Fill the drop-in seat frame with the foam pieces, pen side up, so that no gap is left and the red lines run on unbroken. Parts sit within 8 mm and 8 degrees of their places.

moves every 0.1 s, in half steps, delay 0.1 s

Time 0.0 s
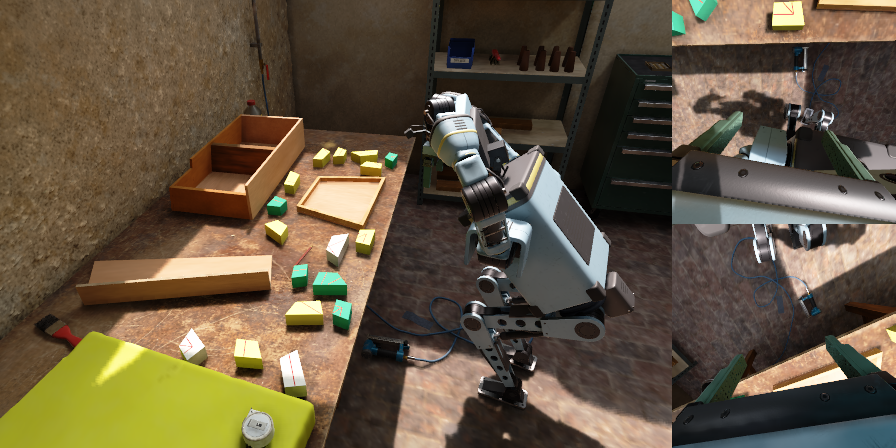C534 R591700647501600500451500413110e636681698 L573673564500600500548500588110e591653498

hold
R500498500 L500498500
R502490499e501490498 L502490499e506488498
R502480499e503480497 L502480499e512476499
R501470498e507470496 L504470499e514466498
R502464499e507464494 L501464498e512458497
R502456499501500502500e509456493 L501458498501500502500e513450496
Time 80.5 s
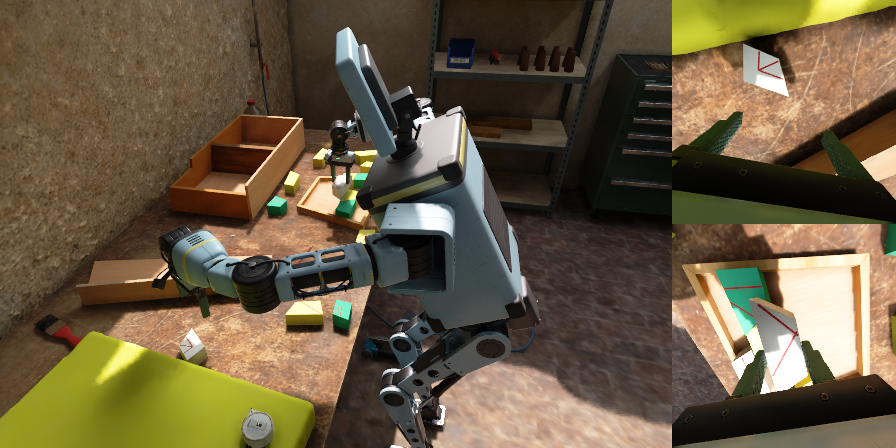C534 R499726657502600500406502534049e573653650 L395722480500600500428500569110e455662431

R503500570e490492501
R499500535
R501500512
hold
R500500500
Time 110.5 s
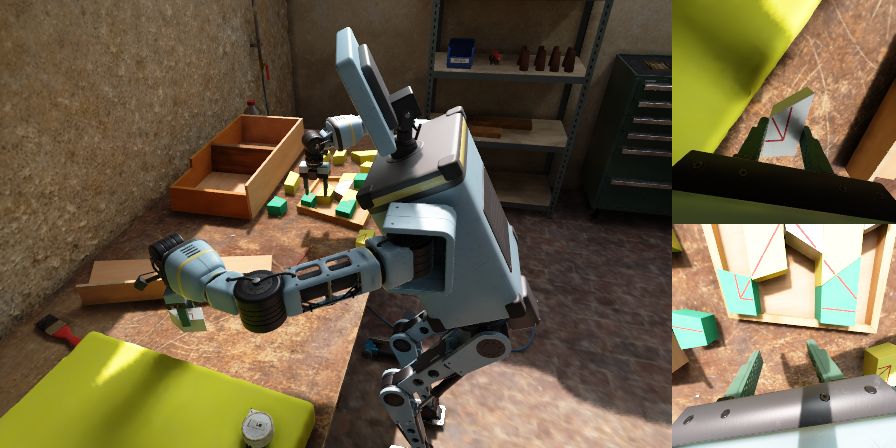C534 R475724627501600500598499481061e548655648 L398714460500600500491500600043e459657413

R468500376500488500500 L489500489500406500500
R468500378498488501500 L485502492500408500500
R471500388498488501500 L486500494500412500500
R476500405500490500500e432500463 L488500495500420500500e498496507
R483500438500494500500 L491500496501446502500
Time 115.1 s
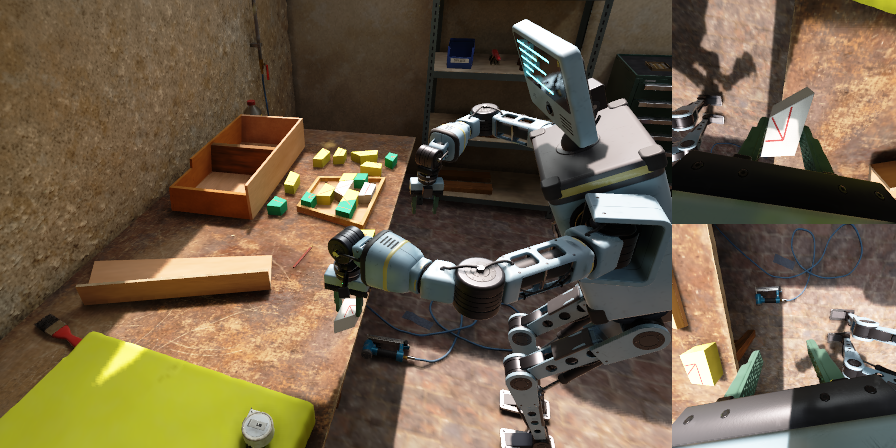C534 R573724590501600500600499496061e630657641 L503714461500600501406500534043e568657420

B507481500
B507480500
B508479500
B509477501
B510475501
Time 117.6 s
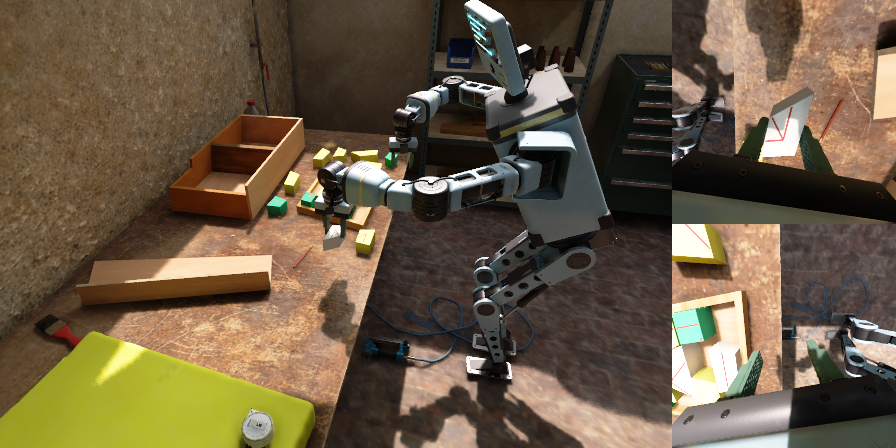C534 R563724679501600500600499496061e620657729 L493714550500600501406500533043e558657508

B516459500
B516459500
B516458500
B515458501
B515459501
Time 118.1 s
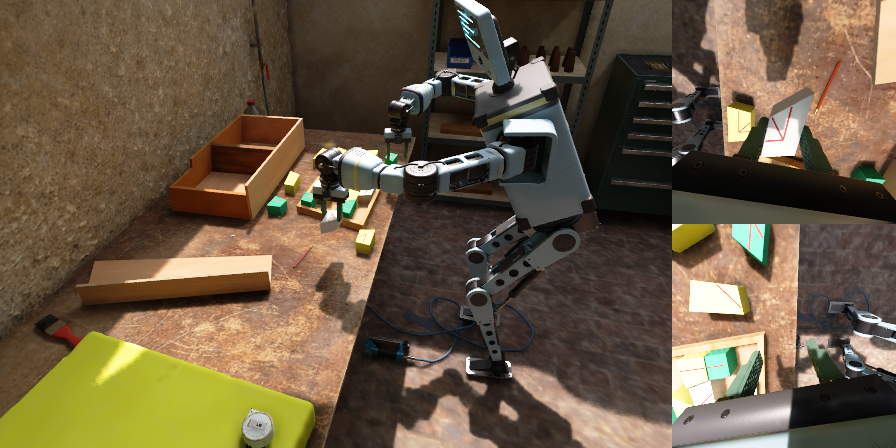C534 R560724703501600500600499496061e617657753 L490714574500600501406500533043e555657532

B516459500
B516459500
B516459500
B515459500
B515459500
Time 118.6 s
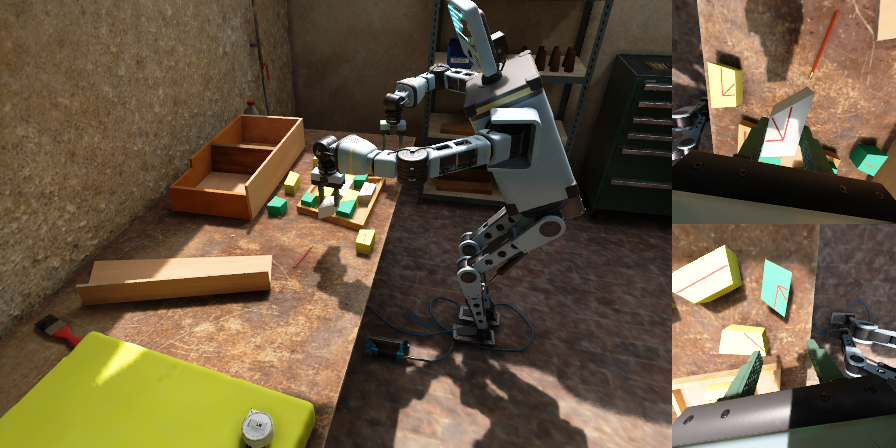C534 R558724724501600500600499496061e615657777 L488714595500600501406500533043e553657555

B515460500
B515461500
B515461500
B514462500
B514463501
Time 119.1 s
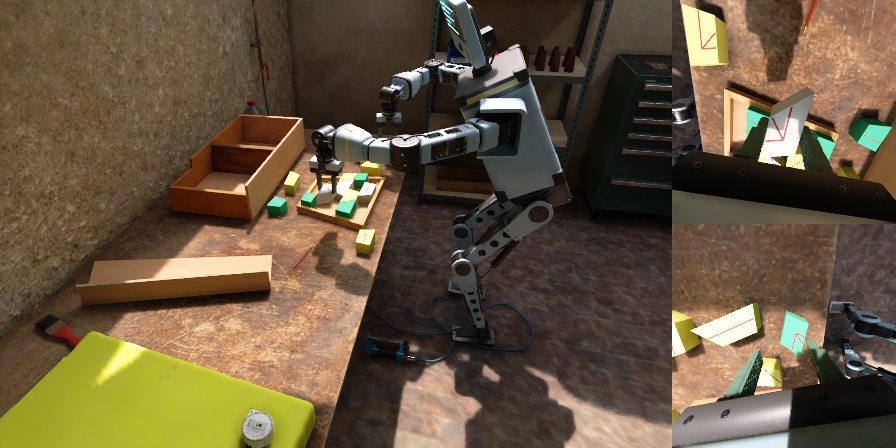C534 R555724749501600500600499496061e612657800 L485714620500600501406500533043e550657578

B514464501
B514464500
B513465500
B513466500
B512467500
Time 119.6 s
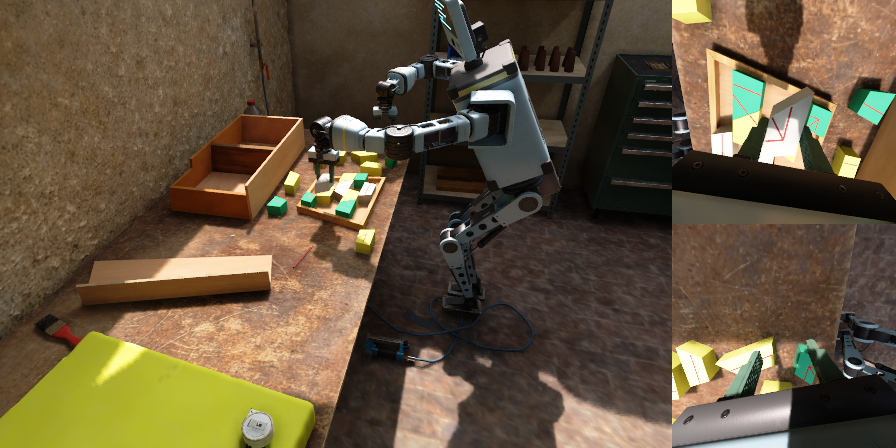C534 R553724768501600500600499497061e610657820 L483714639500600501406500533043e548657599

B512469500
B512470500
B511471500
B511471500
B510472500
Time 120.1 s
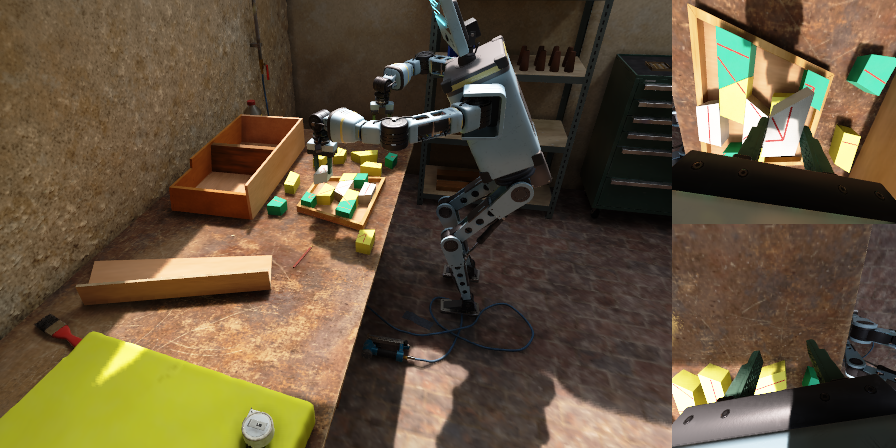C534 R550724788501600500600499497061e607657838 L481714659500600501406500533043e546657617

B510474500
B509476500
B509477500
B508479500
B508480501
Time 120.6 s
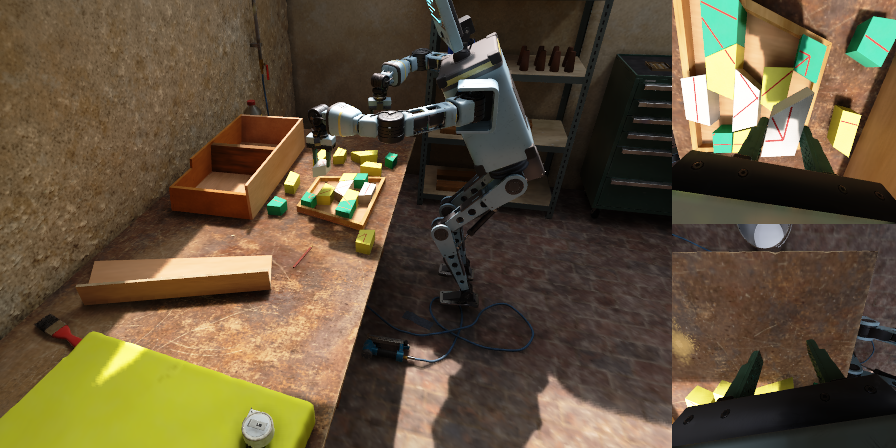C534 R549724802501600500600499497061e606657853 L479714673500600501406500533043e544657631

B507481501
B506482500
B506484499
B506486500
B505488500
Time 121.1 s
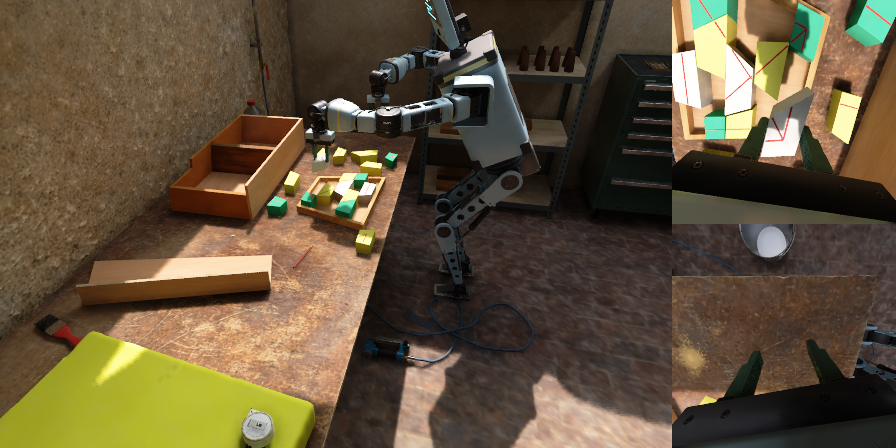C534 R548724812501600500600499497061e605657863 L478714683500600501406500533043e543657642

B504489500
B503491500
B503492500
B502494500
B502496500
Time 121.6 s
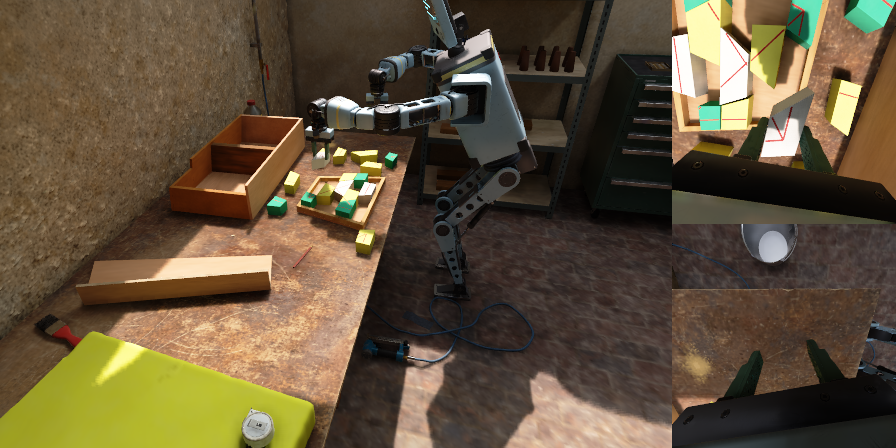C534 R547724819501600500600499497061e604657869 L478713690500600501406500533043e543657648

L500500500 B501498500
hold
hold
L504510507
L509524516
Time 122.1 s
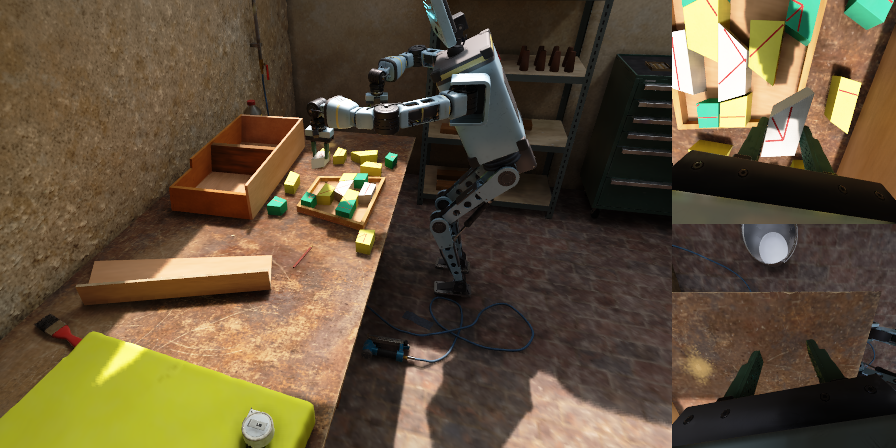C534 R547724820501600500600499497061e604657871 L477714691500600501406500533043e542657649

L506542515
L503552510
L503548503
L501534502
L500524500
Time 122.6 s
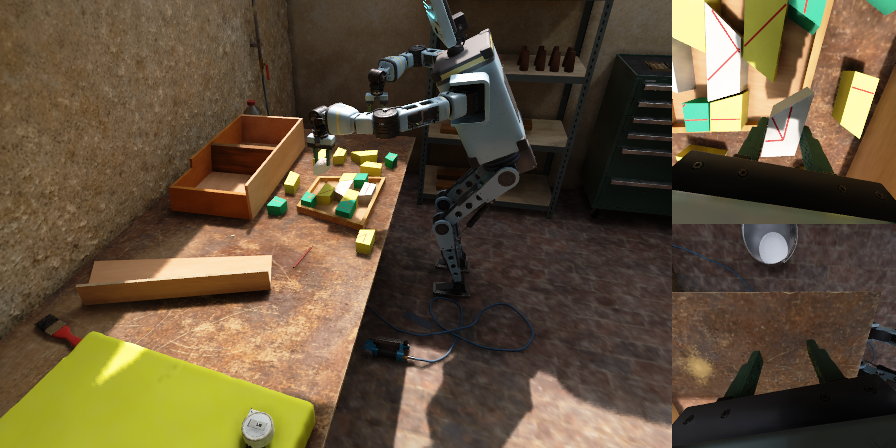C534 R547724820501600500600499497061e604657871 L479723694500600501406500533043e542662650

L500522500
L500526500
L500530500
L500532500
L499534498
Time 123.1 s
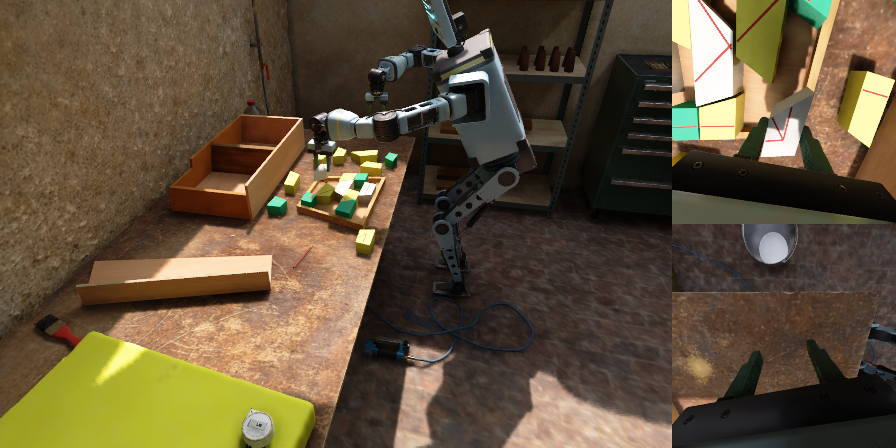C534 R547724820501600500600499497061e604657871 L479731694500600501406500533043e542666651

L499532498
L500528500
L502526506502498499500e496506509
L502526506500494500500
L499518504
